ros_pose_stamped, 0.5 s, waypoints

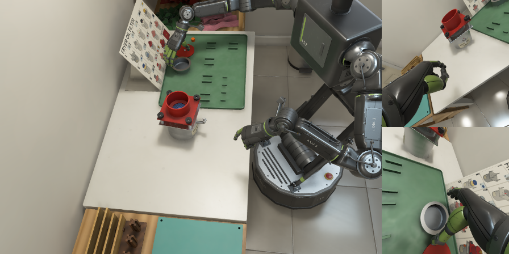R 482 -495 840, 0 0 -100, 88 47 0, 96, tips 15 -21 118, 21 114 119, 4 115 121, -13 116 117, -28 112 97. L 439 171 945, 0 0 -100, -82 57 0, 0, tips 33 -78 95, 29 -109 122, 5 -40 64, -10 -38 58, -22 -37 55. Base. Camera 823 773 2087, -15 -55 -82, -92 38 -9
right_pose: {position: {x: 0.4821, y: -0.4952, z: 0.8399}, orientation: {x: -0.517, y: -0.856, z: 0.000, w: 0.001}}
right_gripper: {position: 0.0960}
right_thumb: {thumb_x: 0.0153, thumb_y: -0.0206, thumb_z: 0.1185}
right_index: {index_x: 0.0211, index_y: 0.1144, index_z: 0.1191}
right_middle: {middle_x: 0.0035, middle_y: 0.1148, middle_z: 0.1205}
right_ring: {ring_x: -0.0128, ring_y: 0.1161, ring_z: 0.1166}
right_little: {little_x: -0.0283, little_y: 0.1117, little_z: 0.0968}
left_pose: {position: {x: 0.4387, y: 0.1711, z: 0.9447}, orientation: {x: 0.462, y: -0.887, z: -0.001, w: 0.001}}
left_gripper: {position: 0.0000}
left_thumb: {thumb_x: 0.0327, thumb_y: -0.0781, thumb_z: 0.0946}
left_index: {index_x: 0.0288, index_y: -0.1093, index_z: 0.1215}
left_middle: {middle_x: 0.0055, middle_y: -0.0400, middle_z: 0.0636}
left_ring: {ring_x: -0.0098, ring_y: -0.0380, ring_z: 0.0584}
left_little: {little_x: -0.0223, little_y: -0.0374, little_z: 0.0547}
base: {forward: 0.0000, left: 0.0000, turn_left: 0.000}

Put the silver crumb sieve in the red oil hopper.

right_pose: {position: {x: 0.4806, y: -0.4962, z: 0.8249}, orientation: {x: -0.498, y: -0.867, z: 0.004, w: 0.000}}
right_thumb: {thumb_x: 0.0153, thumb_y: -0.0215, thumb_z: 0.1181}
right_index: {index_x: 0.0211, index_y: 0.1150, index_z: 0.1187}
right_middle: {middle_x: 0.0033, middle_y: 0.1151, middle_z: 0.1204}
right_little: {little_x: -0.0282, little_y: 0.1125, little_z: 0.0966}
left_pose: {position: {x: 0.4388, y: 0.1705, z: 0.9443}, orientation: {x: 0.462, y: -0.887, z: -0.002, w: 0.002}}
left_thumb: {thumb_x: 0.0327, thumb_y: -0.0780, thumb_z: 0.0946}
left_index: {index_x: 0.0288, index_y: -0.1095, index_z: 0.1215}
left_middle: {middle_x: 0.0054, middle_y: -0.0400, middle_z: 0.0635}
left_ring: {ring_x: -0.0098, ring_y: -0.0381, ring_z: 0.0582}
left_little: {little_x: -0.0220, little_y: -0.0376, little_z: 0.0550}
base: {forward: 0.0000, left: 0.0001, turn_left: 0.000}
